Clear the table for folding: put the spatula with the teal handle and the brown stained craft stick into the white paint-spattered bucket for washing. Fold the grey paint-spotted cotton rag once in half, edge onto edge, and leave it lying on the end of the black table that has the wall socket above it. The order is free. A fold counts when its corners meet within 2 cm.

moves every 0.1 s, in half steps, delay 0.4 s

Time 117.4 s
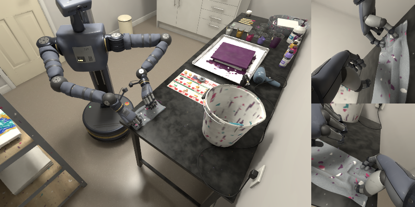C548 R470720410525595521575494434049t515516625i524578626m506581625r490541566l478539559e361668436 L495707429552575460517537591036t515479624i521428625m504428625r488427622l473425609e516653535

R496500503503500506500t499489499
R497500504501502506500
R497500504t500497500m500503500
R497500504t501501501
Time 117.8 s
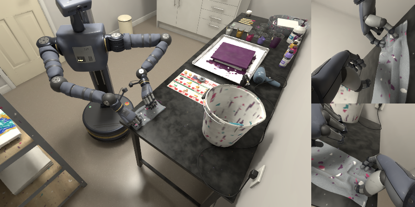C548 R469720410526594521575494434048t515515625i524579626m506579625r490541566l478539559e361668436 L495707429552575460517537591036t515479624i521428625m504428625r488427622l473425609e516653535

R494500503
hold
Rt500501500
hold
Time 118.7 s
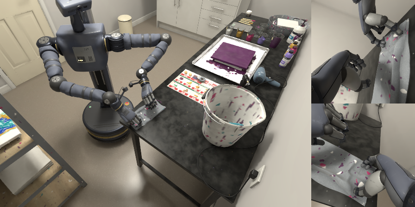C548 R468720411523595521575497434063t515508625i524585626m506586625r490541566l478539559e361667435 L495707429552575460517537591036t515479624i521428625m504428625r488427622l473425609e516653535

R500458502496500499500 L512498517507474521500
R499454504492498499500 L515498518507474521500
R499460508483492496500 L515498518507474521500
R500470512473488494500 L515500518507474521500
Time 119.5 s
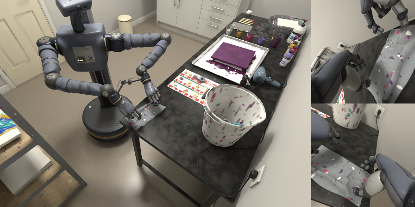C548 R468707412524596512577489437063t515508625i524585626m506586625r490541566l478539559e358660433 L499708436539590480478529593036t515479624i521428625m504428625r488427622l473425609e516652536

R501494506488494498500 L517500518507474521500
R500496500496498499500 L514500516507474521500
L515500518505474522500
L517500518507474521500
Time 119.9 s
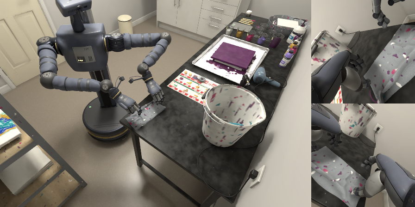C548 R469703415529595494581472448063t515508625i524585626m506586625r490541566l478539559e354657431 L502708440526596491456520588036t515479624i521428625m504428625r488427622l473425609e516652537

L515500518507476521500
L514500516507476519500
L512500515504480516500
L510500511504484512500
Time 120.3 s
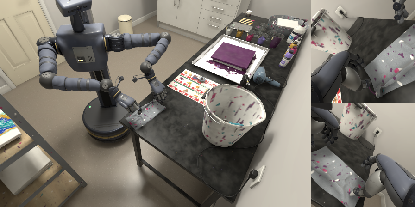C548 R469702415530595491581469451063t515508625i524585626m506586625r490541566l478539559e354657430 L504708444511599499438507578036t515479624i521428625m504428625r488427622l473425609e515653538

L503500506503492508500
L500500502
hold
hold
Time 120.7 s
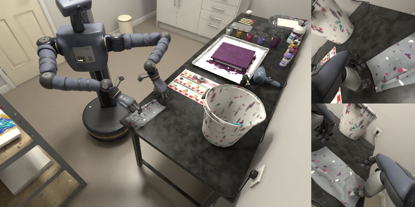C548 R469702415530595491581469451063t515508625i524585626m506586625r490541566l478539559e354657430 L507708448497600504426495567036t515479624i521428625m504428625r488427622l473425609e515653540

L483506506497504496500
L466510515493506493500e493510511
L458512518493508493500
L460512516493508495500
L469518512495506495500
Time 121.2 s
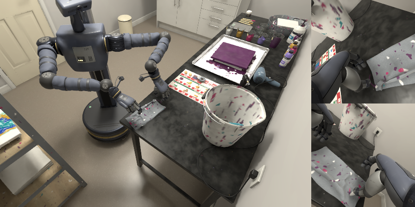C548 R469702415530595491581469451063t515508625i524585626m506586625r490541566l478539559e354657430 L507708448494600505424492565036t515479624i521428625m504428625r488427622l473425609e515653540

L479520507497504496500
L486520504
L494520503
L498518500
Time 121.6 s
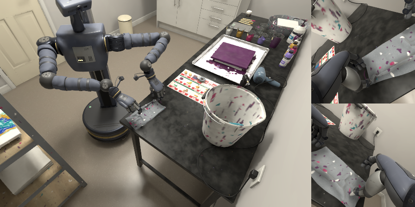C548 R469702415530595491581469451063t515508625i524585626m506586625r490541566l478539559e354657431 L499711451499600500428499569036t515479624i521428625m504428625r488427622l473425609e514654543

L498518500
L500520500
L500518500
L500510500
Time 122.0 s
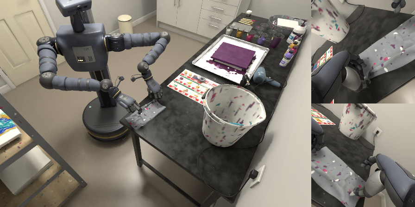C548 R469702415530595491581469451063t515508625i524585626m506586625r490541566l478539559e354657430 L496715452501600499429501570036t515479624i521428625m504428625r488427622l473425609e515654542

hold
hold
hold
L500498498t500495500i500505500m500505500r500505500l500505500
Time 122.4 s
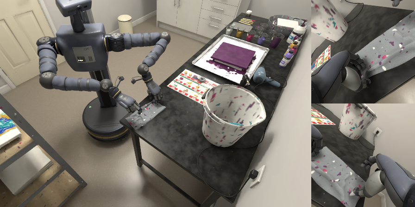C548 R469702415530595491581469451063t515508625i524585626m506586625r490541566l478539559e354657430 L496719452501600499429501570036t515479624i521428625m504428625r488427622l473425609e515653541

L499496496
Lt500495500i500505500m500506500r500505500l500505500
Lt500496500i500505500m500506500r500505500l500505500
Lt500496500i500505500m500506500r500505500l500505500
Lt500496500i500505500m500506500r500505500l500505500
Lt500496500i500505500m500506500r500505500l500505500
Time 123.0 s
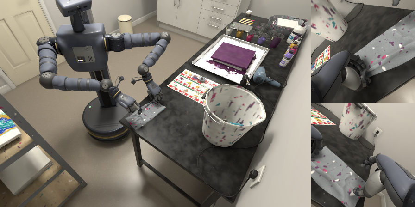C548 R469702415530595491581469451063t515508625i524585626m506586625r490541566l478539559e354657430 L496719452501600499429501570030t515476624i521431625m504431626r488431622l473429609e515653540

Lt500496500i500505500m500506500r500505500l500505500
Lt500496500i500505500m500506500r500505500l500505500
Lt499495500i500505500m500506500r500505500l500505500
Lt499495500i500506500m500506500r500505500l500505500
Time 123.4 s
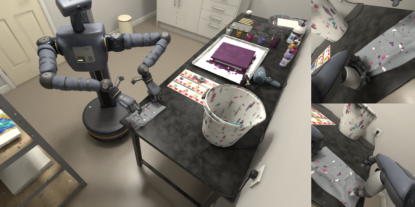C548 R469702415530595491581469451063t515508625i524585626m506586625r490541566l478539559e354657430 L496719452501600499429501570019t515471624i521437625m504438626r488437622l472435609e515653540

Lt500495500i500506500m500506500r500505500l500505500
Lt500495500i500506500m500506500r500505500l500505500
Lt500495500i500506499m500505499r500505500l500505500
Lt500494500i500506498r500506500l500505500
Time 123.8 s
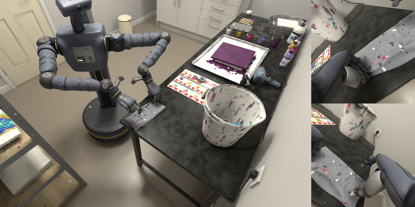C548 R469702415530595491581469451063t515508625i524585626m506586625r490541566l478539559e354657430 L496719452501600499429501570008t515466624i521443626m504445626r488443622l472441609e515653540

Lt500492499
Lt501493498m500503499
Lt501489496i499506498m501504498l501501500
Lt501485494i499509497m501506497
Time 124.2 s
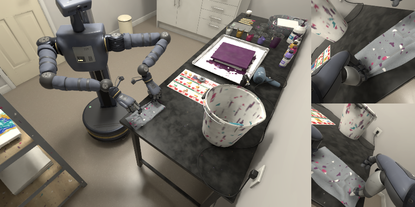C548 R469702415530595491581469451063t515508625i524585626m506586625r490541566l478539559e354657430 L496719452501600499429501570000t515463625i521448626m504451626r487449622l472447609e515653540

L500494502t501484494
L503490504
L507490507i498508497
L511494509
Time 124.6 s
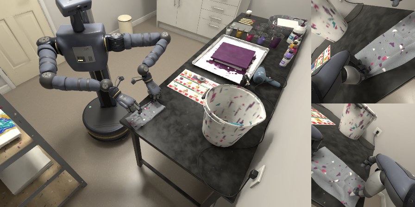C548 R469702415530595491581469451063t515508625i524585626m506586625r490541566l478539559e354657430 L496719452501600499429501570000t515462626i522449626m504451626r487453622l472450609e515653540

L511500509
L511504509
L507506507
L503506504
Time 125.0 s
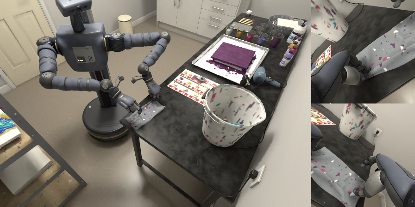C548 R469702415530595491581469451063t515508625i524585626m506586625r490541566l478539559e354657430 L497718453501600499429501570000t515462625i522450626m504452626r487453622l473451609e515653542

hold
L500502500
hold
hold
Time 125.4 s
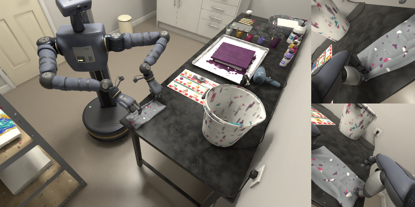C548 R469702415530595491581469451063t515508625i524585626m506586625r490541566l478539559e354657430 L499718454501600499429501570000t514462625i521450626m504452626r487453622l473451609e514654545

Lt502484495m500505497
Lt501491497i500501499m500498499r499494501l498495501
Lt501505499i500488501m500486500r499484501l498487501
Lt501514499i500485500m501480500r500477500l499480500
Lt501517500i500480500m501484500r500482499l501481499
Lt500513500i500486499m500488499r501489499l501488499
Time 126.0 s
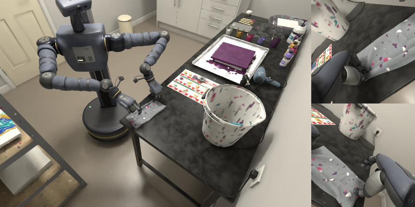C548 R469702415530595491581469451063t515508625i524585626m506586625r490541566l478539559e354657430 L499719455501600499429501570000t514462625i521450626m504452626r487453622l473451609e514654545

Ll501494499
L500500500t500501500
Lm500499500r500499500
hold
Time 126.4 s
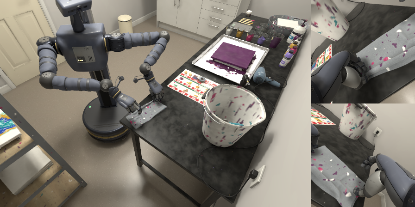C548 R469702415530595491581469451063t515508625i524585626m506586625r490541566l478539559e354657430 L499719455501600499429501570022t515472624i521436626m504434626r487433622l471432610e514654545

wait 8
L500498500
hold
L498496500
hold
hold
hold
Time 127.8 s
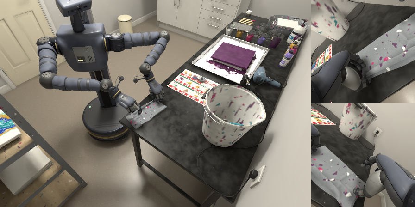C548 R469702415530595491581469451063t515508625i524585626m506586625r490541566l478539559e354657430 L499719455501600499429501570034t515478625i521428625m504429625r487428622l472427609e514654545

L500490500
L500480502
L500474502
L504472499500498500500
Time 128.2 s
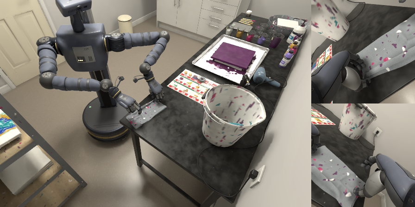C548 R469702415530595491581469451063t515508625i524585626m506586625r490541566l478539559e354657430 L499718455501600499429501570034t515478625i521428625m504429625r487428622l472427609e514654545

L515468492503496504500
L526466486507492507500
L530466486507492507500
L529470488507492507500
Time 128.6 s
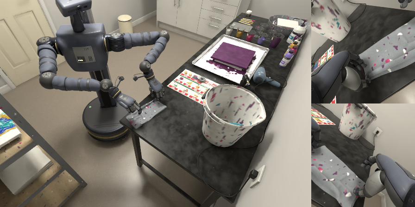C548 R469702415530595491581469451063t515508625i524585626m506586625r490541566l478539559e354657430 L499714455501600499429501570034t515478625i521428625m504429625r487428622l472427609e513654547

L517482492
hold
hold
hold
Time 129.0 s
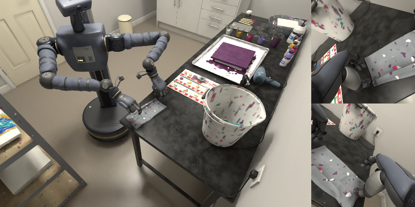C548 R469702415530595491581469451063t515508625i524585626m506586625r490541566l478539559e354657430 L504708453497600503426496567034t515478625i521428625m504429625r487428622l472427609e514654545

R486476500 L499480508e497508506
R474452500 L500460512e496512513
R467438498 L498448514
R467436498 L496446517
R469442498 L498446516
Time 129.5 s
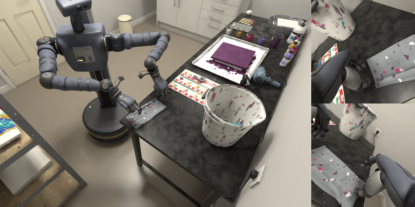C548 R469702415530595491581469451063t515508625i524585626m506586625r490541566l478539559e354657430 L506706452495600504424493565034t515478625i521428625m504429625r487428622l472427609e514653544

R474450500 L498448516
R484470498 L498452514
R494490499 L498460512
L499478506
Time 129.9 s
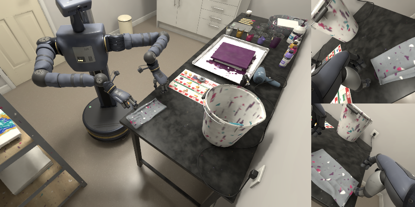C548 R463690415530595490581469451063t515508625i524585626m506586625r490541566l478539559e347650428 L506696455495600504424493565034t515478625i521428625m504429625r487428622l472427609e513655546

hold
hold
hold
hold
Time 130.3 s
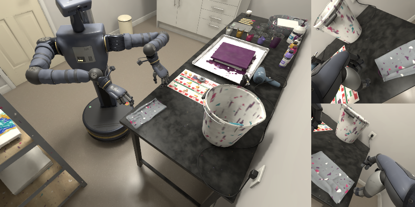C548 R459683414530595491581469451063t515508625i524585626m506586625r490541566l478539559e343646427 L505685458495600504424493565034t515478625i521428625m504429625r487428622l472427609e513656547

hold
hold
L500498500
hold
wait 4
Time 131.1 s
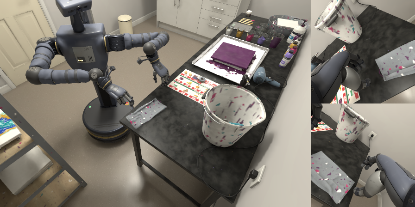C548 R459683414530595491581469451063t515508625i524585626m506586625r490541566l478539559e344646427 L505685458495600504424493565034t515478625i521428625m504429625r487428622l472427609e513655547

hold
hold
hold
hold
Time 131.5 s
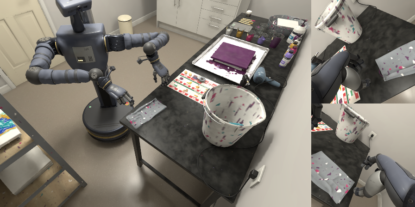C548 R459683414530595491581469451063t515508625i524585626m506586625r490541566l478539559e344646427 L506684458495600504424493565034t515478625i521428625m504429625r487428622l472427609e513655547

hold
hold
hold
hold
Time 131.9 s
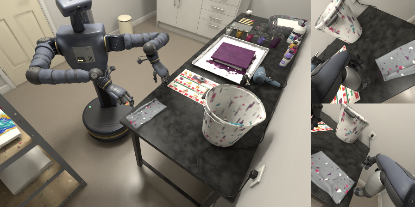C548 R459683414530595491581469451063t515508625i524585626m506586625r490541566l478539559e344646427 L505684458495600504424493565034t515478625i521428625m504429625r487428622l472427609e513655547

done
